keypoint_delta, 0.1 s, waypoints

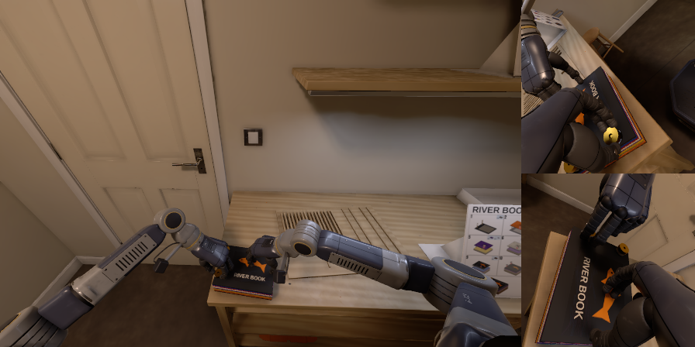R 5 600 325, -1 100 0, -89 -1 46, 51, tips 15 13 124, 24 80 126, 7 80 125, -10 40 66, -22 39 59. L -137 594 302, 0 100 0, -99 0 16, 18, tips 14 -31 124, 24 -63 125, 7 -65 125, -10 -43 56, -22 -42 51. Base. Camera 665, 0 57 82, 100 0 0

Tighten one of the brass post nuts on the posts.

R501508500507500495496501501t499495500i500500499m500503501r500500500l500500500 L502501501494499483501500518t501501500i500499500m500499500r500501500l501501501 B500501500
